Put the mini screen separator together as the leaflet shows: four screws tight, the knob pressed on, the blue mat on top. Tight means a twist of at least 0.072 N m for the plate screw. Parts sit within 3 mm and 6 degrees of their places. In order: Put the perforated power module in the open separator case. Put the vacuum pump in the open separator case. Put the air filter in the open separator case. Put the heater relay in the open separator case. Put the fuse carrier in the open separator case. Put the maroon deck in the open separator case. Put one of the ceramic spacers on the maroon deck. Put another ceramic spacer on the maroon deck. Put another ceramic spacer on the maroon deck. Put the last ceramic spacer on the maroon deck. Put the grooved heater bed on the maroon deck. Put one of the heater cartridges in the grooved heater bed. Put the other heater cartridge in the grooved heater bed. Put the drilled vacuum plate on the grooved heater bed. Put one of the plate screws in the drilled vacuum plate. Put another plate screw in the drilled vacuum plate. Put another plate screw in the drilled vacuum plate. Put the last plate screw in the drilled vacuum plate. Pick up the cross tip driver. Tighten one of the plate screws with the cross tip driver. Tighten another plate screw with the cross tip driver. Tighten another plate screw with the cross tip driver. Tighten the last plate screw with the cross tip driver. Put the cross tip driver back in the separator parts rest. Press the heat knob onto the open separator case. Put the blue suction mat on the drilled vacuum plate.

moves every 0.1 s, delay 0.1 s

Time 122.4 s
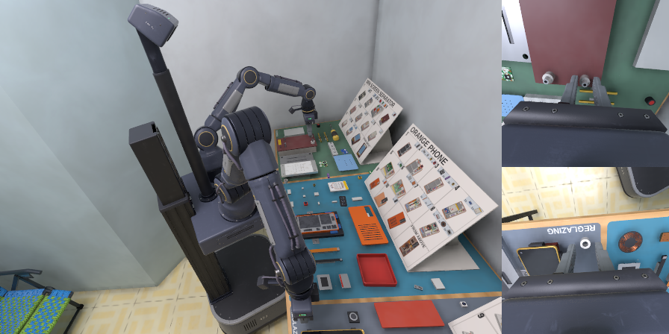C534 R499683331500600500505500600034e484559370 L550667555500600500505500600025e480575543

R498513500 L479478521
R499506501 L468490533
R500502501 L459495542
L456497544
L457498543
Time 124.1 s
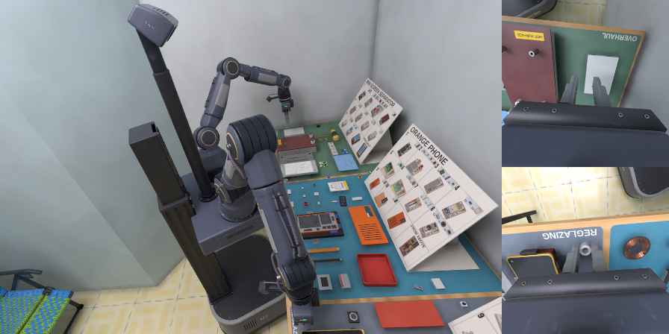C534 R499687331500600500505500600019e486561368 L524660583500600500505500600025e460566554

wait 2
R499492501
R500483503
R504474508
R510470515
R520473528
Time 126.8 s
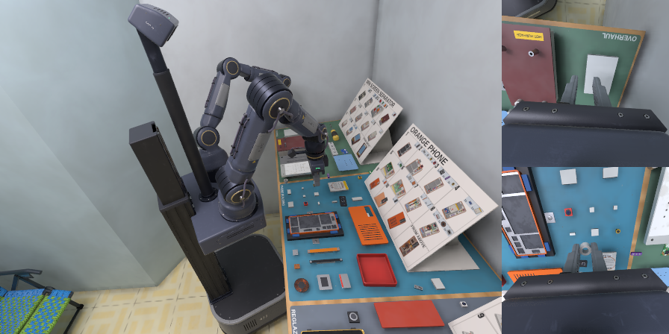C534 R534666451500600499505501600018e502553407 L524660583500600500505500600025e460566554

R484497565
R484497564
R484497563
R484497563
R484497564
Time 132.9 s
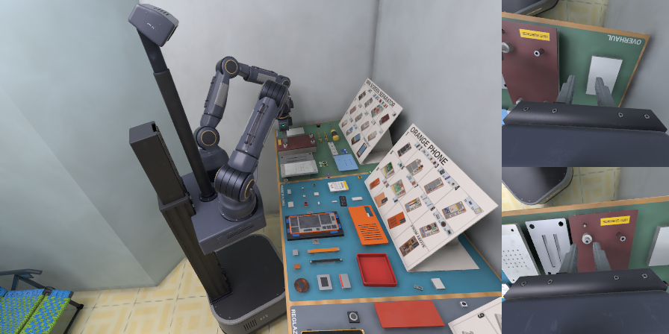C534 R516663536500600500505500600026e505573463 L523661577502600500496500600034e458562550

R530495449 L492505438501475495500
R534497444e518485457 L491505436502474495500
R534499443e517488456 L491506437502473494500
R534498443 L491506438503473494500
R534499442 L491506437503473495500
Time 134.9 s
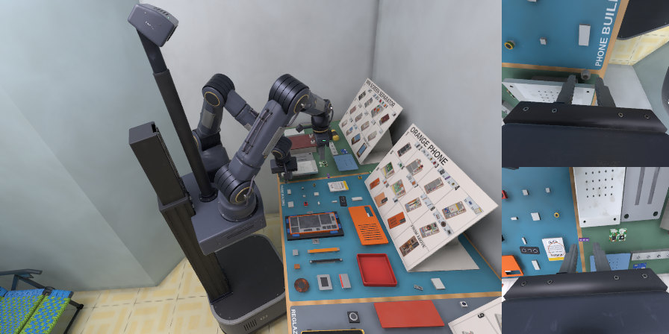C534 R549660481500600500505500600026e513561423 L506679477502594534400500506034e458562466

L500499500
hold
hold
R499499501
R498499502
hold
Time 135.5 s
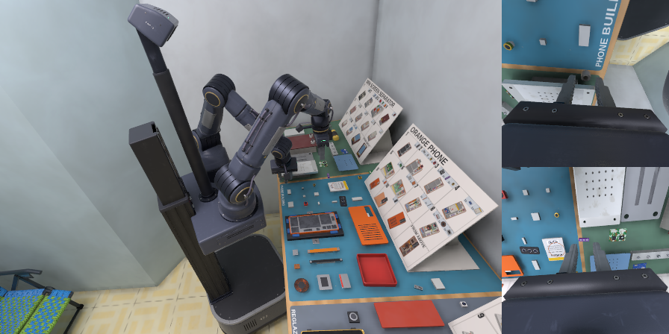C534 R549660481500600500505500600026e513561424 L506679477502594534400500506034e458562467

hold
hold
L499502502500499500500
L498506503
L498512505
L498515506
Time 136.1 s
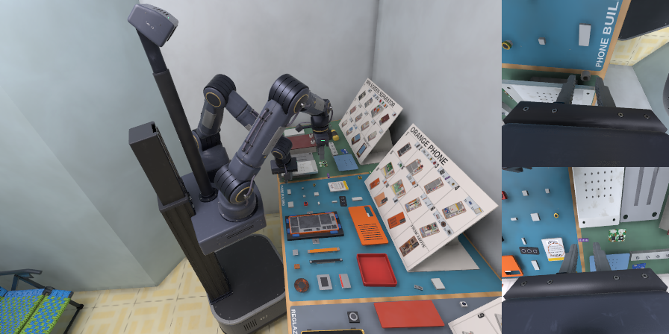C534 R548660481500600500505500600026e513561424 L506681477501594534400500505034e460564466

L499513506
L499509505
hold
L499501501
hold
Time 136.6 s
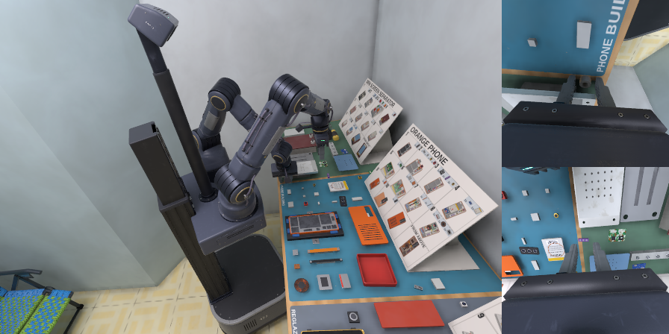C534 R548660481500600500505500600026e513561424 L506686480501594534400500505034e462566465

hold
L499499500500500500466
hold
hold
L499500501
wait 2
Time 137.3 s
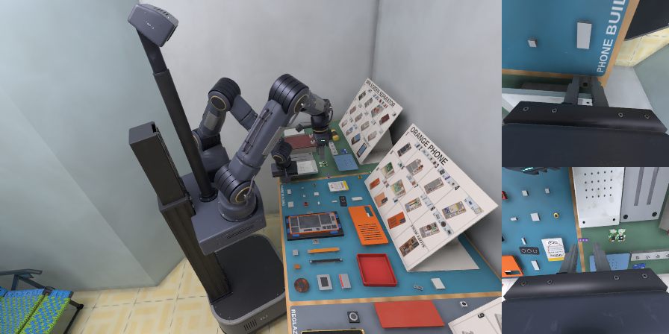C534 R548660481500600500505500600026e513561424 L506686480501594534400500505018e462566465

R499500501
hold
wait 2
L499493500
L499484500
L499469500
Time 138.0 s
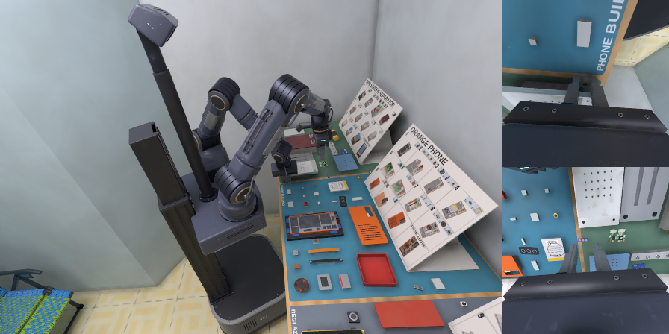C534 R549660481500600500505500600026e514561424 L506684479501594534400500505018e461564466

L499457502500501500500
L500456507500504500500
L500464514500508500500
L502479530500516500500
L504489545500525500500
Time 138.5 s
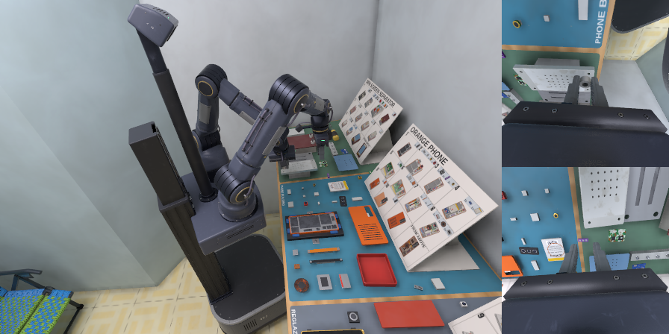C534 R548660481500600500505500600026e514561424 L507666485506594533402500518018e451553478

L505496557500532500500
L505497560500534499500
L505496560501535499500
L505496559501535499500
L505497560500536500500
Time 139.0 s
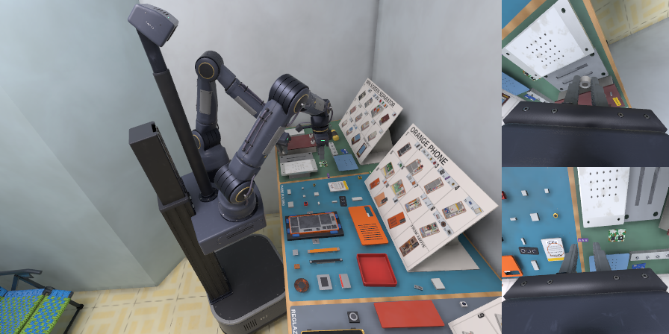C534 R548660481500600500505500600026e514561424 L511664515524594524429500570018e449546504

R499499500 L505497559500534500500
L504497553501531500500
L503497547501528500500
L502497544500527500500
L502497544500526500500
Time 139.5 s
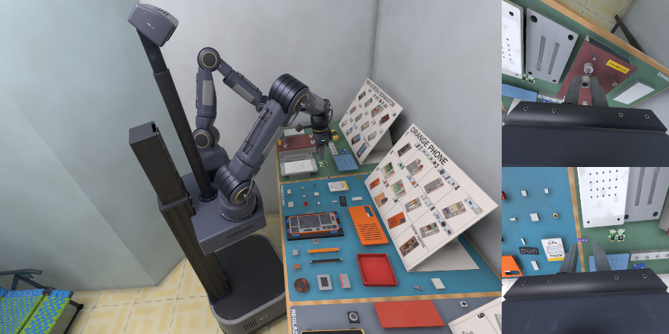C534 R548660481500600500505500600026e513561424 L514663542533594508475500597018e443548535

L502497543500525499500
L501498533500519499500
L500498521501513500500
L500499509501507500500
hold
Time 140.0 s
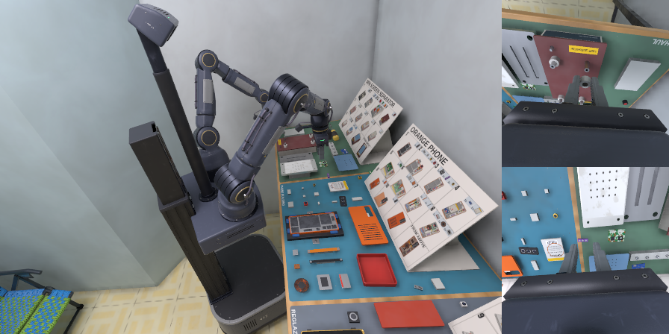C534 R548660482500600500505500600026e513561424 L515662556534594498506500600018e438553549

L499500500
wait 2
L499501499
L499505499
L499510499
L499513500
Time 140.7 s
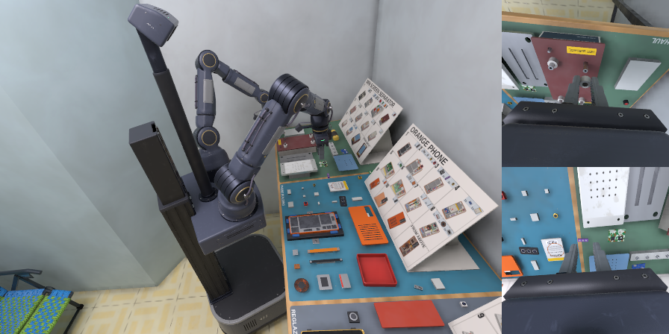C534 R548660481500600500505500600026e513561424 L515663557534594498506500600018e439554549

L499511499
L499507499
L499503499
hold
hold
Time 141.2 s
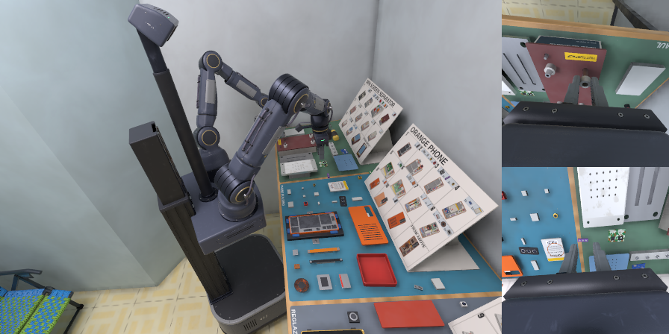C534 R548660481500600500505500600026e513561424 L515668557534594498506500600018e442555550

hold
L500500499
L500502499
L500504500
L499505500
L499505500
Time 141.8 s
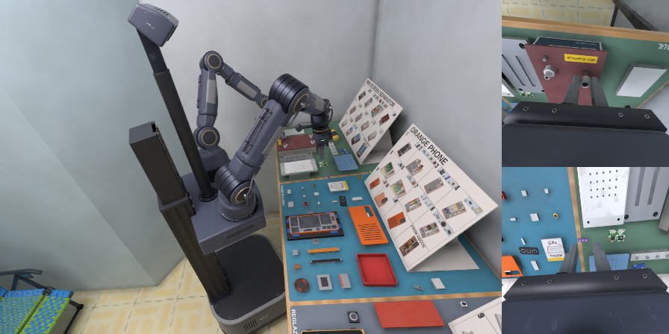C534 R548660481500600500505500600026e513561424 L515670557534594498506500600018e443556551

L499504499
L499504499
L499504499
L500505499
L500505500
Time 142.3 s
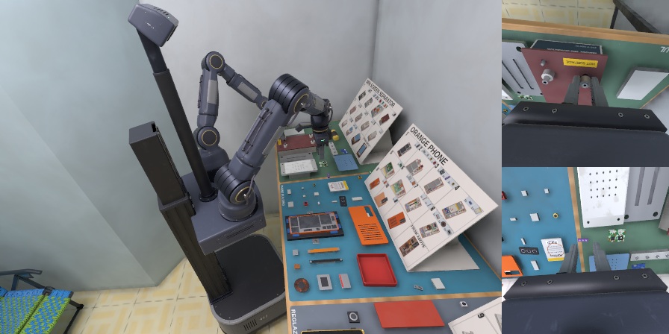C534 R548660481500600500505500600026e513561424 L515672557534594498506500600018e444557551

L500504500
L499504500
L499503499
L499502499
hold
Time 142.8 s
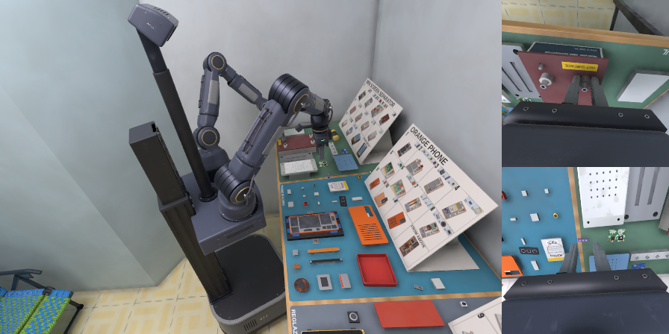C534 R548660481500600500505500600026e513561424 L515674557534594498506500600018e446558552

L499499499
hold
hold
hold
hold
hold
L500499500500500500510
L500499500500500500507
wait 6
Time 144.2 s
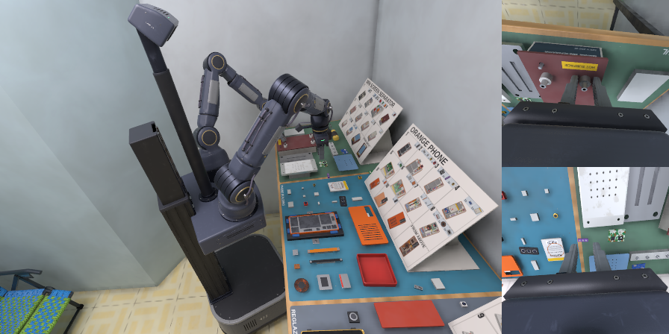C534 R548660481500600500505500600026e513561424 L515674557534594498506500600025e446558552

hold
L499495499
L499488499
L499477497
L499468495500500501500
L498470484500500504500
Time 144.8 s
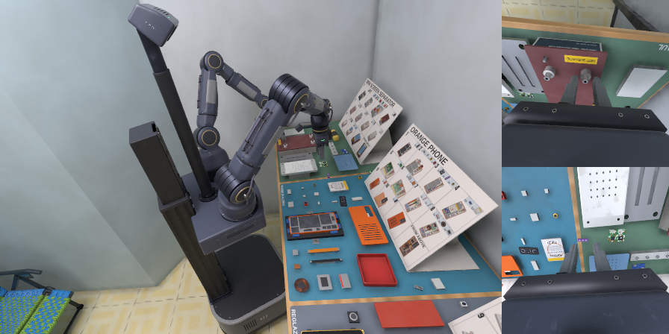C534 R548660482500600500505500600026e513561424 L515668556534594498506500600025e443556551

L496482470500500508500
L495493457501500512500
L495498450501500514500
L495500454501500513500
L495500469500500509500
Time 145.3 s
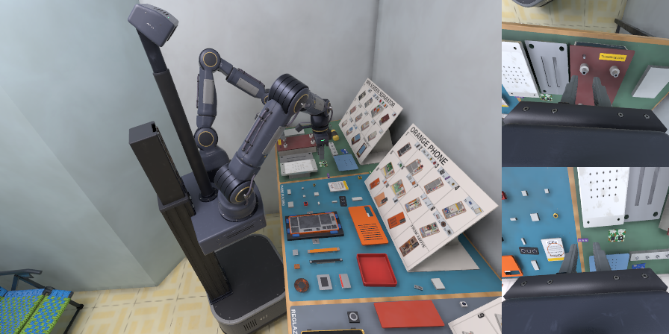C534 R548660481500600500505500600026e513561424 L512661536515599500505500600025e445551540

L497500483500500505500
L498500493
hold
hold
hold
B502503500
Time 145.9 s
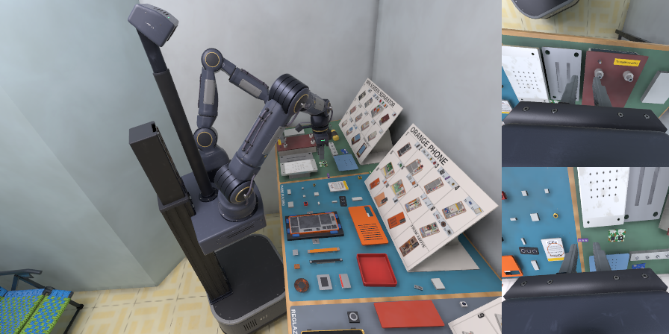C534 R548660481500600500505500600026e513561424 L511662532511599500505500600025e447551539

B506512500
B512525499
B518538498
B522547498
B525553498
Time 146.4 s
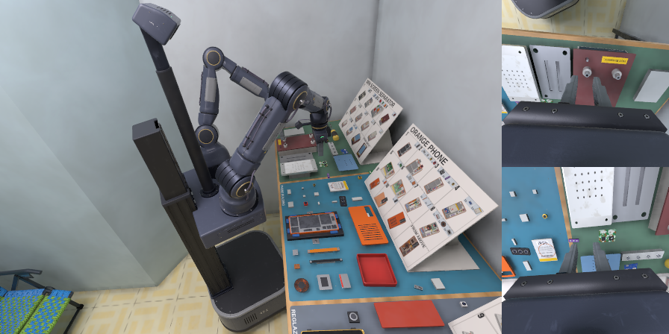C534 R549660494500600500506500600026e514561439 L513662544511599500506500600025e448551554

B528558498
B529558498
B528557498
B525552498
B521544498
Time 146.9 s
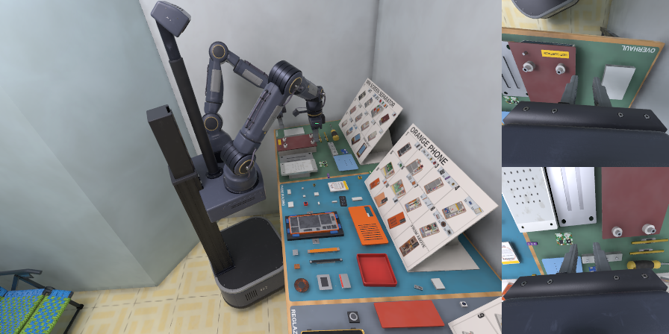C534 R552660526500600500506500600026e516561471 L515662577511599499506500600025e451551586

L499498498500500500500 B516534499
L500499497 B511523499
B505510500
hold
hold
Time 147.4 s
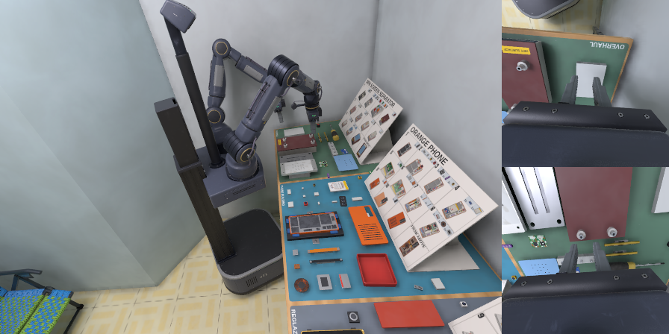C534 R553660539500600500507500600026e517561482 L517662590511599499507500600025e452551598

hold
hold
hold
hold
hold
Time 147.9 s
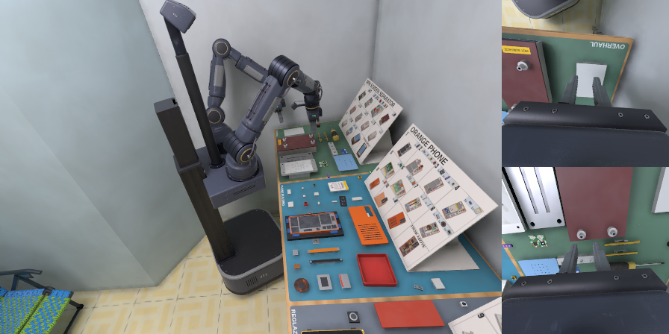C534 R553660539500600500507500600026e517561482 L517662590511599499507500600025e452551598

R498503492500500500508 L498500493500500500508
R498507482 L496502484
R497515466 L493504468500500501500
R495521454500499500500 L489506455500500502500
R494527450 L488507444500500503500
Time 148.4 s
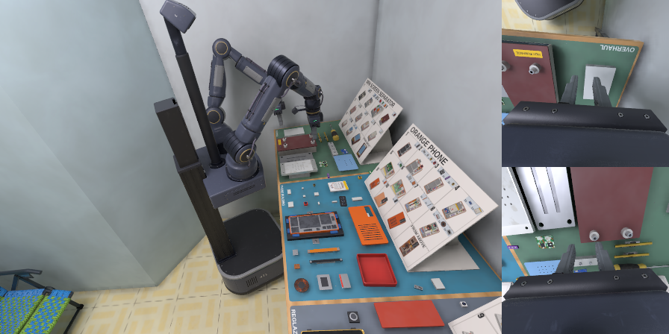C534 R551666527500600500506500600034e516560475 L514663579509600499507500600033e454550594

R495528456 L487507439500500503500
R497521473 L486508438500500503500
R498512489 L486508439500499502500
L485508438500499502500
R499501500 L486508438500500503500
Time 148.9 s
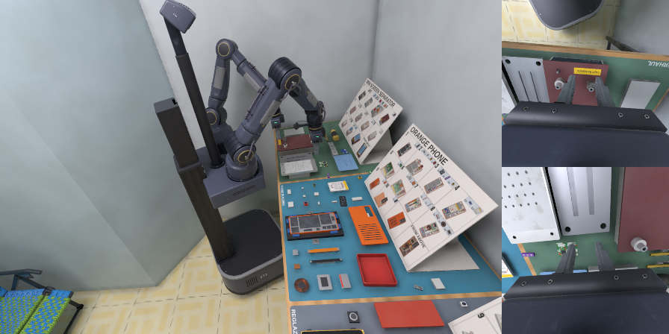C534 R550675515500600500506500600034e517561471 L508667550505600500506499600033e461550581

L486509438499500503500
L487509441499500502500
R499499500 L488512450499500502500
L491514461
L494512478500500501500
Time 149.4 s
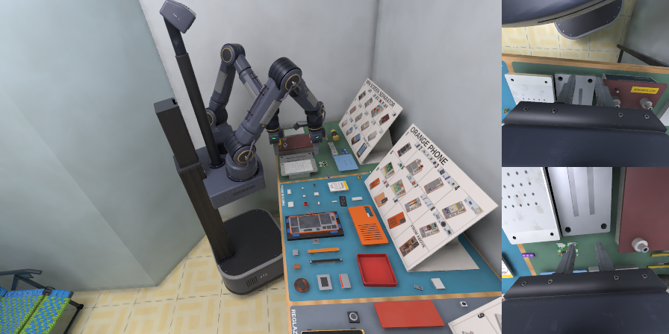C534 R550676515500600500506500600034e517561471 L500674520500600500506500600033e470554558

L497506492
L499502499
hold
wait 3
L499500501
hold
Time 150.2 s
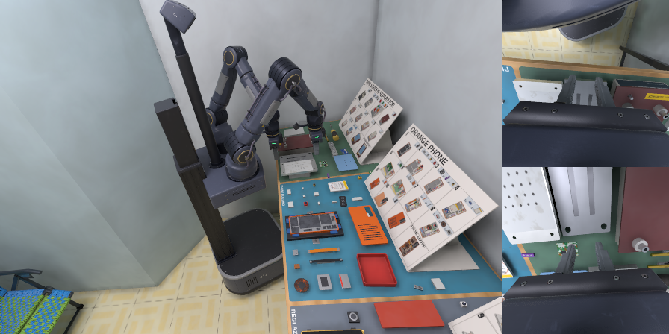C534 R550676515500600500506500600034e517561471 L500675517500600500506500600033e471555556

L499500502
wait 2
L499499500
hold
R499500500 L499501500
R499502501 L499503500
R499506501500499500500 L498506501
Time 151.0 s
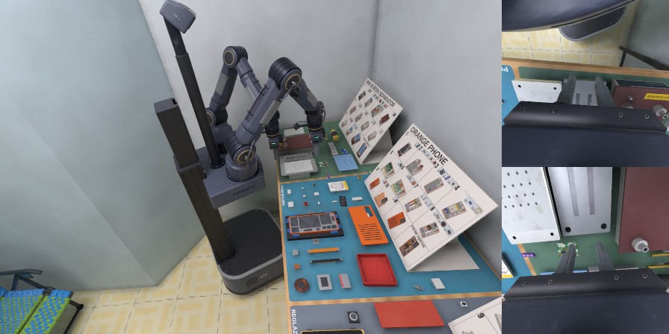C534 R550676515500600500506500600034e517561471 L500676518500600500506500600033e471555556

R499508502 L498508501
R499510502 L498510501499499500500
R499512502 L499511501
R499512501 L499512501
R499512501 L499512501
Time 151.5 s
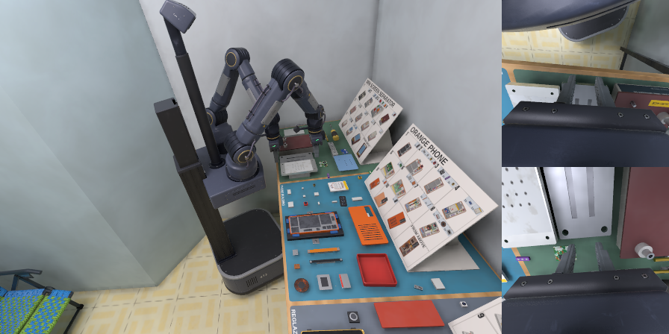C534 R550681515500600500505500600034e520564474 L500681518500600500505500600033e474558553

R497511500 L500512500
R496510500 L502510500
R493506500 L505506500
R491502501 L507502500
R492499501 L506500500
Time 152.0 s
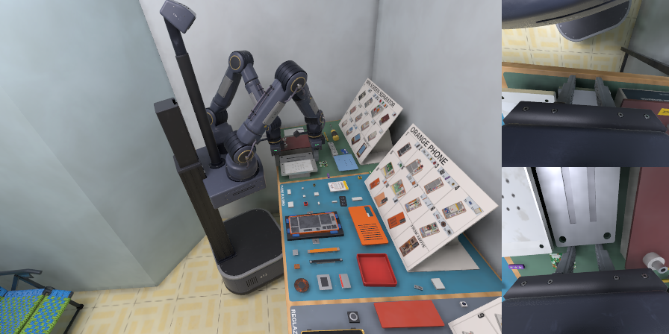C534 R549686515500600500505500600034e522565476 L501686518500600500505500600033e477561551

R491499501 L507499500
hold
hold
hold
R491496500 L507494500
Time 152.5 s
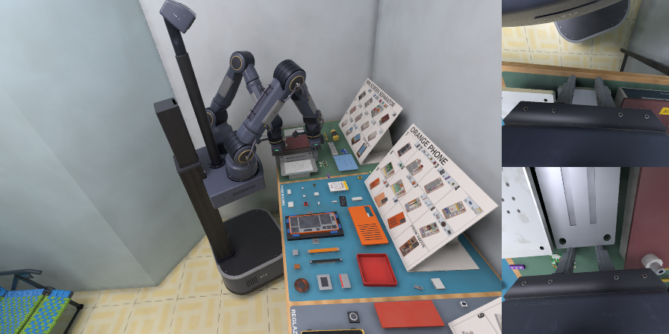C534 R549686515502600500505500600034e521564476 L501686518498600500505500600033e478561552

R491489500 L507487500
R491476500 L507474499
R490466501500499502500 L507464499
R491460503e482486483 L507458501
R492460507e484488486 L509457506
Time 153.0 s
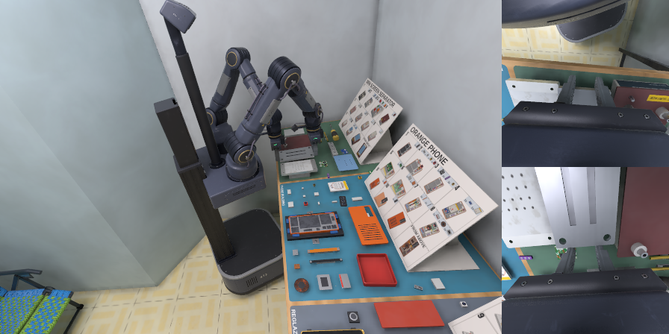C534 R549673516502600500505500600034e514559471 L501674518498600501505500600033e471555558

R496469518 L512466517
R498481529 L515478528
R501492539 L517488538
R502497544 L518494543
R502500546 L518497546
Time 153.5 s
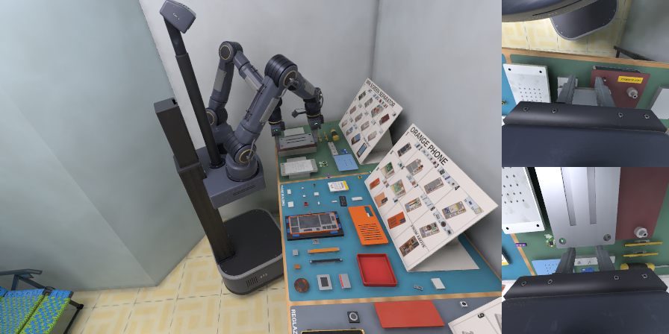C534 R553664530502600500505500600034e516560477 L505665533498600500505500600033e465551571

R501501545500500502500 L518498544
R499507536 L516504535500500497500
R496513525 L513510524
R494514513 L510511511
R492511506 L508508504
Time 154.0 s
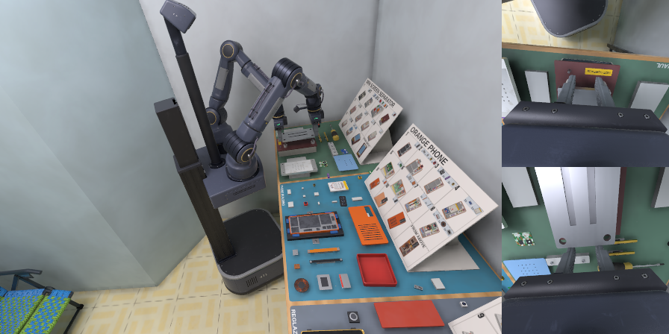C534 R557668545502600500506500600034e521566489 L509669548497600500506500600033e467552578

R491506502 L508504500
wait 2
R491500501
hold
R490502500500500504500 L507497499499500498500
R490503499
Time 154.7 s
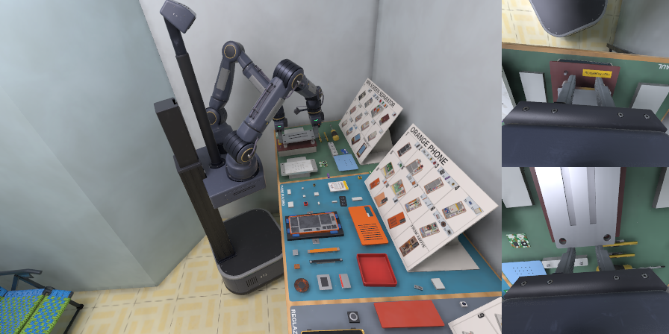C534 R557670545502600500506500600034e522567490 L509670549497600500506500600033e468553578

R490503500500500504500 L507498499499500498500
R491502501 L507499499
R491502501 L507499499
R491502501 L507499499
R491502501 L507500499
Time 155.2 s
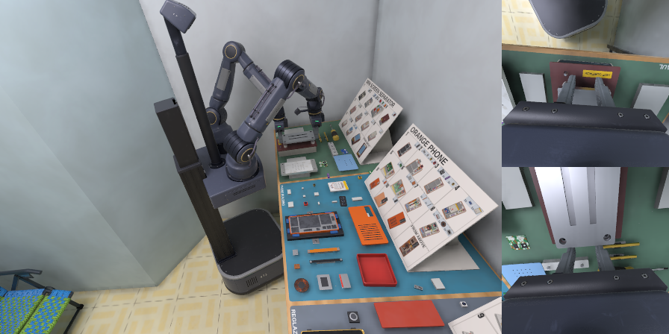C534 R557671545501600500506500600034e523568490 L509671548496600500506500600033e469554578

R490502501
R490502501 L507501499
hold
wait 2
R490499501500499503500 L506500498
R489498502500498503500 L506500498499499498500
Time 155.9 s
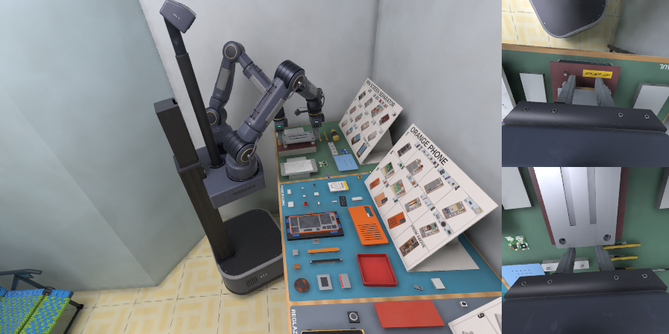C534 R557672545501600500506500600034e523568490 L509671548497600500506500600033e469554578

hold
R491499502 L507497499500499497500
hold
L508497499
R491499500 L508497499
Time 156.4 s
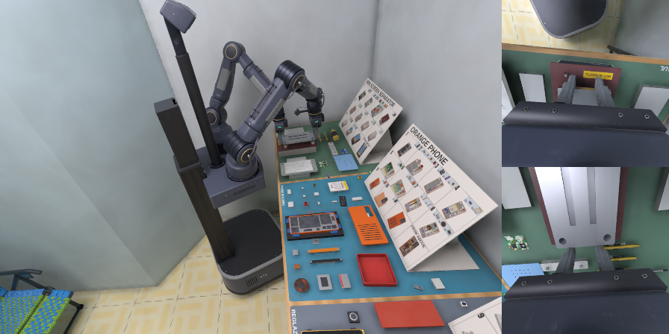C534 R557672545500600500505500600034e523568490 L509672548496600500505500600033e469554578

hold
hold
R490500500 L507497499
L506497499
R490500501
hold
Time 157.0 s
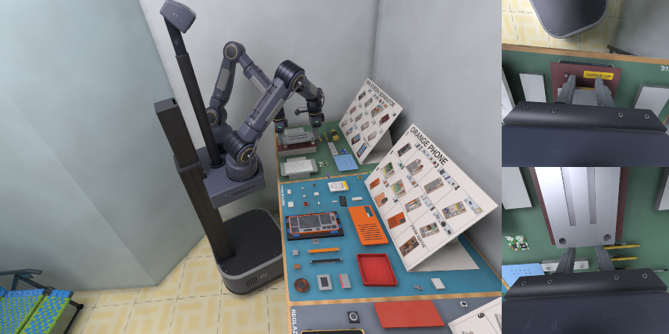C534 R557672545500600500505500600034e523568490 L509672548496600500505500600033e469554578

R491501501 L508498499
hold
hold
hold
R491502501 L507499499
R491504501 L507502499
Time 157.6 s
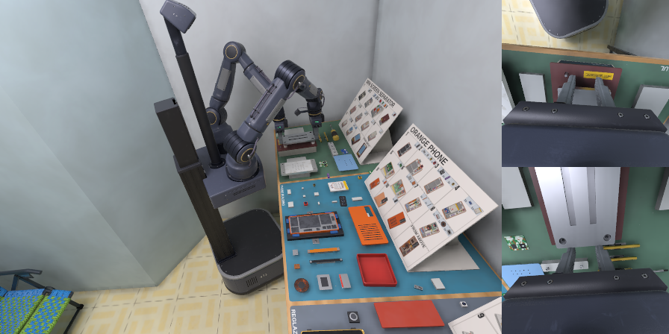C534 R557672545500600500505500600034e523568490 L509672548496600500505500600033e469554577

R491505501 L507503499
R491505501 L507503499
hold
hold
hold
R497501501 L501498500
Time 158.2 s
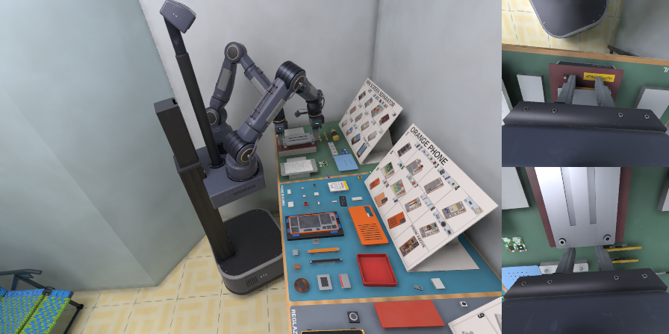C534 R557674545500600500505500600034e524569491 L509674548496600500505500600033e471555577

R502501500 L496498500
R504500500 L494499500
hold
R500499500500500500500
hold
